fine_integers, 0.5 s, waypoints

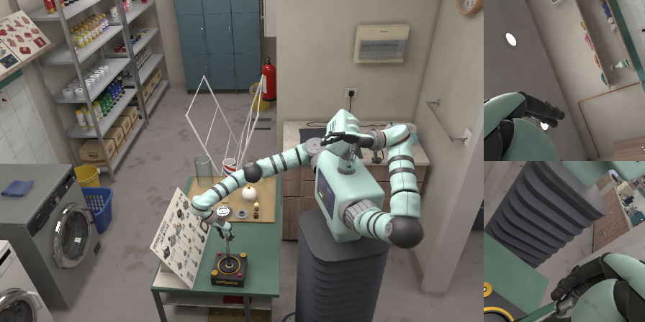R 485 -64 1110, -1 1 -100, -89 46 1, 17, tips 13 25 105, 20 54 105, 5 54 105. L 156 260 1711, 81 55 -21, -58 69 -44, 81, tips 13 10 103, 18 -89 104, 3 -90 105. Base. Camera 548 1127 2340, -11 -81 -57, -98 17 -6
48524,-6409,111004,16389,-26789,-169,1704,1258,2451,10458,1993,5419,10486,537,5410,10515,15624,25983,171063,-9060,15390,862,8060,1280,1041,10329,1782,-8909,10424,342,-8956,10524,0,0,0

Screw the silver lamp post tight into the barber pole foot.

48490,-6550,110981,16546,-26708,-6,1602,1264,2650,10460,1990,5346,10481,538,5212,10513,15558,25741,171103,-9035,15378,868,8060,1271,1030,10332,1784,-8903,10426,341,-8952,10525,7,12,3
